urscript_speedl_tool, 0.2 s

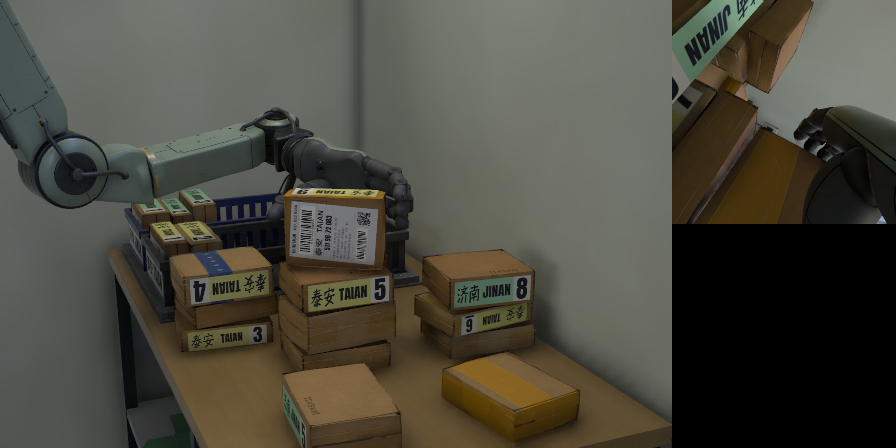R -3 326 1171, -13 21 -97, 99 1 -13, 115, tips 19 -28 138, 27 145 135, 5 143 139, -16 141 136. Base. Camera 521, 0 27 96, 100 1 0

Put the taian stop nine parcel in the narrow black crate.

speedl(in_tool([0.000, 0.000, 0.000, 0.00, 0.04, -0.01]), a=5)
rq_move(0)
set_thumb([0.000, 0.000, 0.000])
set_index([0.000, -0.002, 0.005])
set_middle([0.000, 0.000, 0.000])
set_ring([-0.005, 0.011, -0.008])
set_base([0.000, 0.000, 0.00])
